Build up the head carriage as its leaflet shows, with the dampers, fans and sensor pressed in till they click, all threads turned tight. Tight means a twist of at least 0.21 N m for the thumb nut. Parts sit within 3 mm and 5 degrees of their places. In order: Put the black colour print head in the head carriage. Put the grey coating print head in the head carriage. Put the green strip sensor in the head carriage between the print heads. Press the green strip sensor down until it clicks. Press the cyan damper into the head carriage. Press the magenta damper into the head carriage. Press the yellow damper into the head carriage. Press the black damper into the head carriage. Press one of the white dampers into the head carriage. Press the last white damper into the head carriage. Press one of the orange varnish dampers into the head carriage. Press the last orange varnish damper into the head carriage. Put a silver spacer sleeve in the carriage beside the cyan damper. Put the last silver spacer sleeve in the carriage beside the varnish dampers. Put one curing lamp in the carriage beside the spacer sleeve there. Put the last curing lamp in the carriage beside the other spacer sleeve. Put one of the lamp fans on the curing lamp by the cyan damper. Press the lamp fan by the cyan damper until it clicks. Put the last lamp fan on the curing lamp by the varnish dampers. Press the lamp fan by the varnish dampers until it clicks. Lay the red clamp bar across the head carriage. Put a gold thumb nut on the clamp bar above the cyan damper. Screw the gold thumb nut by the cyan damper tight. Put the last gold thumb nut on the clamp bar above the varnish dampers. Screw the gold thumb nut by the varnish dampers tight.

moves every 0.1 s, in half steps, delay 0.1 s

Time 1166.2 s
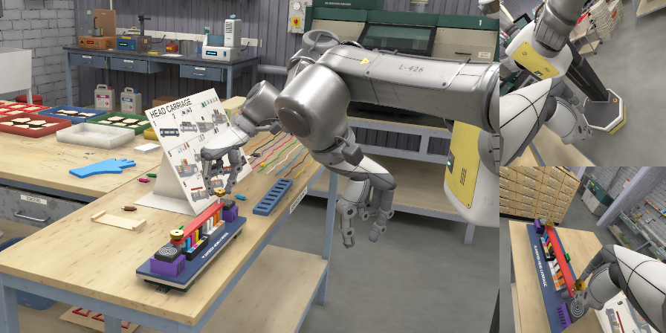C518 R486607532500600500406500466012t515530634i517568636m507548568r489547560e550533619 L546583427500600500414500449017t515473634i516426635m507453580r489457571e591524368

R502500502t498512497
R502502504t498512497
R502506504t498512497
R502508502t498512497
R502510502t498512497
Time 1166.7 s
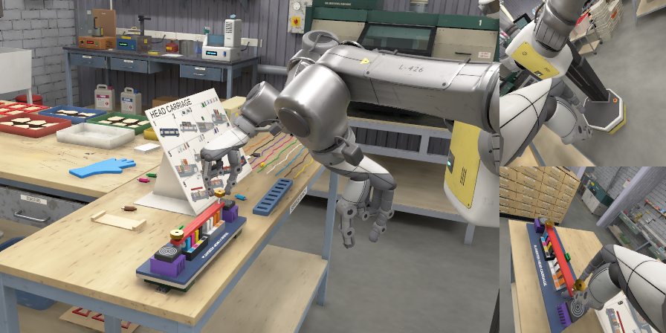C518 R486609533500600500406500466012t515530634i517568636m507548568r489547560e550535619 L546583427500600500414500449017t515473634i516426635m507453580r489457571e591524368

R502508502t498512497
R504508502t498512497
R504508502t498512497
Rt498512497
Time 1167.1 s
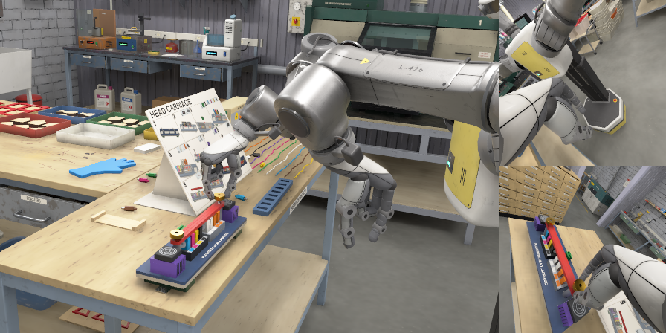C518 R486611533500600500406500466012t515530634i517568636m507548568r489547560e549536619 L546583427500600500414500449017t515473634i516426635m507453580r489457571e591524368

Rt498511497
Rt498511497
R502502502t498511497
Rt498510498i501490497
R502500502t499504499i500496499
R502498502t500499500i500501500
R504498502
Ri500501500
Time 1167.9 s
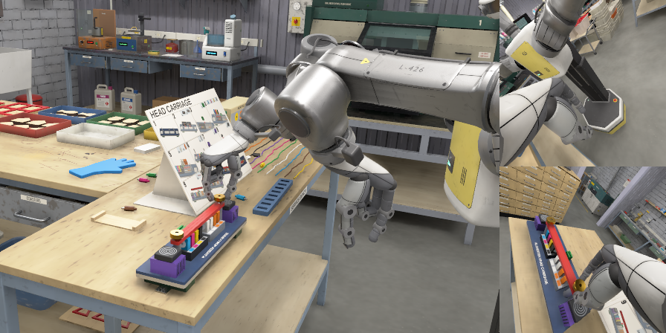C518 R486611533500600500406500466014t515529634i517570636m507548568r489547560e549536619 L546583427500600500414500449017t515473634i516426635m507453580r489457571e591524368

R499496518t500499500i500501500
R490496534t500498500i500502500
R479498527t500497500i500503500
R472500505t500499500i500504500m500500502r500498504
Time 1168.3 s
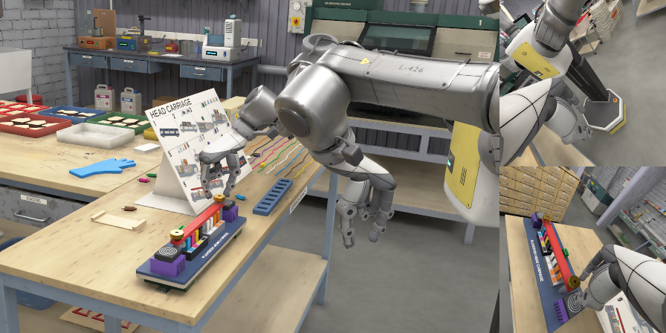C518 R483611537500600500406500466017t515527634i517572636m507548568r489547560e551536621 L546583427500600500414500449017t515473634i516426635m507453580r489457571e591524368

R483498479t500501500i500502500m500499506r500499505
R502498460t500501500r500499506e482498465
R516498455m500500507r500499506
R525496449t501506499m500501504
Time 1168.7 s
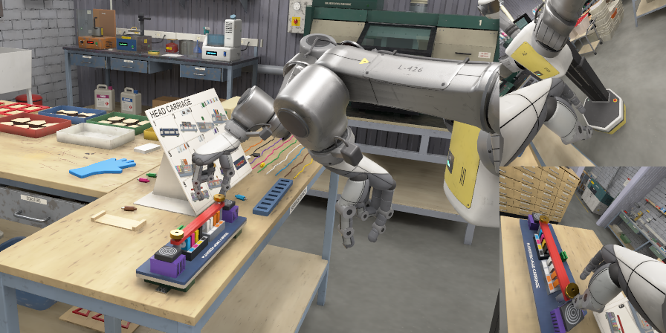C518 R482611531500600500406500466028t513517635i517574636m507547574r489545567e548536616 L546583428500600500414500450017t515473634i516426635m507453580r489457571e591524369

R540498470t502513499m500500502r500498503
R560500503t503514499m500500502
R548500535t501507499r500499501
R515496549t500501500m500500502r500500501
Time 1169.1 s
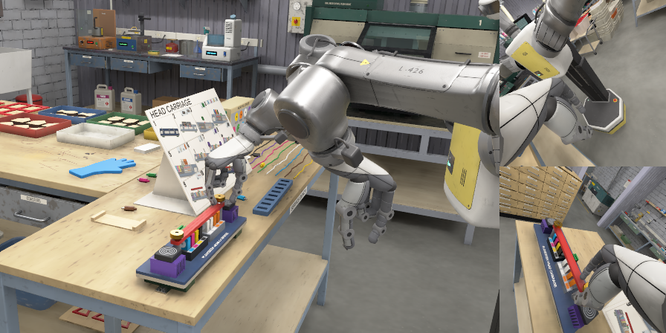C518 R491611530499600500406499466014t515531634i517574636m507548577r489543570e549537619 L546583427500600500414500449017t515473634i516426635m507453580r489457571e591524368

R491498550t500497500m500500502r500500501e517488525
R481500555i499494499m500499502r500500501e515488521
R464500534i499487498e500500500
R444498499i500487497e480504467
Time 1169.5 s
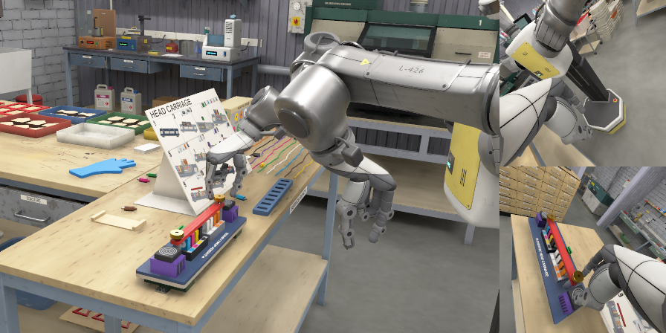C518 R487611538500600500406500466017t515528634i517575636m507547579r489543571e552536623 L546583427500600500414500449017t515473634i516426635m507453580r489457571e591524368

R458498470i499496499
R490498453i499501500
R513496453
R525496449
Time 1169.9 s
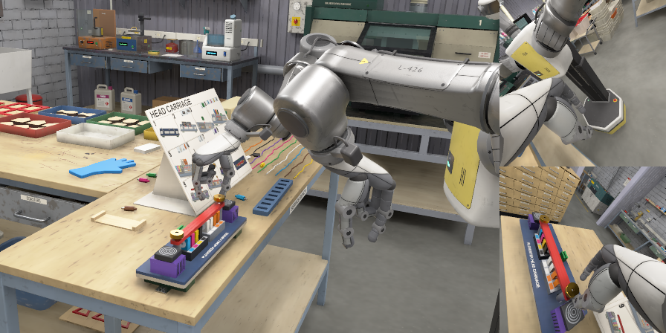C518 R482611531500600500406500466027t513517635i516573635m507547580r489543571e548536616 L546583428500600500414500450017t515473634i516426635m507453580r489457571e591524369

R542498472t502513499
R560500503t502514499
R546500533t501506499e520496537
R514498547t500500501m500500501
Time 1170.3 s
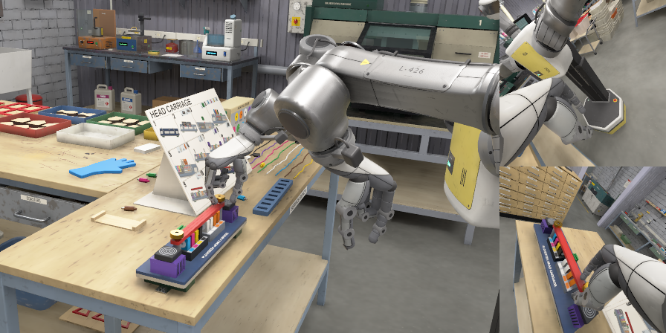C518 R491611530499600500406499466014t515530634i516574635m507547580r489543571e549537619 L546583427500600500414500449017t515473634i516426635m507453580r489457571e591524368

R491498552t500498500
R481500557
R464502536t500499500i499488499
R444500499t500499500i501488499
